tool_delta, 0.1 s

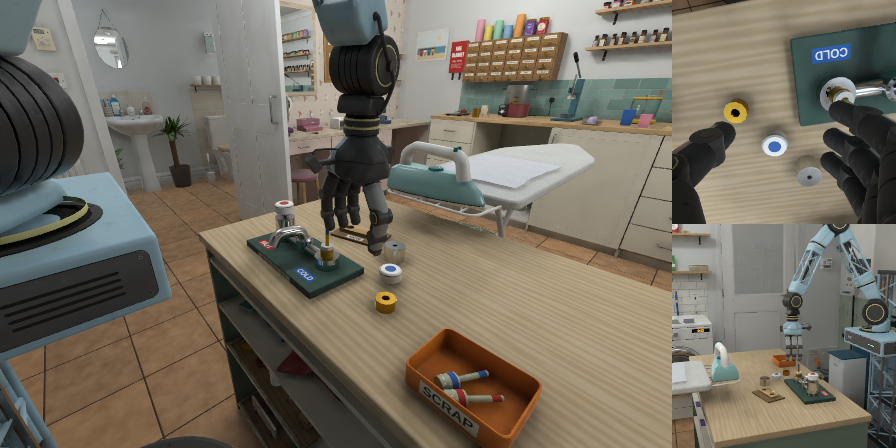R 38 246 540, -2 100 4, -46 -5 89, 91, tips 0 -62 176, 30 53 178, 0 51 178, -30 53 178. Camera 386, 0 40 92, 100 1 0

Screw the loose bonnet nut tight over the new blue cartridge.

R492472505502501453490t500505499i500497500m500497500r500497500
